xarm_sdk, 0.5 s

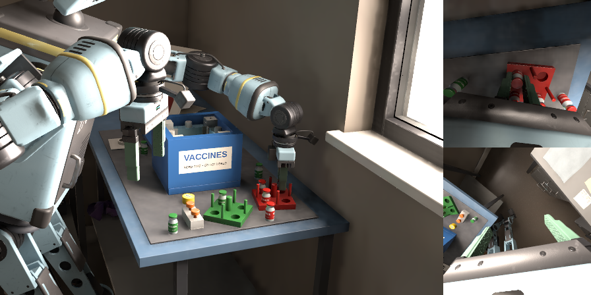R 302 -371 321, 0 0 -100, -25 -97 0, 110. L 616 141 49, 0 0 -100, 3 -100 0, 22. Base. Camera 442 -1310 715, 0 93 -36, 100 1 3
right.set_servo_cartesian([301.8, -371.4, 320.7, -179.8, -0.2, -14.7])
right.set_gripper_position(850)
left.set_servo_cartesian([615.9, 140.8, 49.3, 179.9, -0.1, 1.5])
left.set_gripper_position(174)
base.move(0.0, 0.0, 0.0)

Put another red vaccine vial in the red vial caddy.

right.set_servo_cartesian([302.1, -371.3, 320.5, -179.8, -0.2, -14.7])
left.set_servo_cartesian([615.7, 140.9, 48.1, 179.9, -0.1, 1.6])
left.set_gripper_position(266)
base.move(-0.1, 0.1, 0.0)
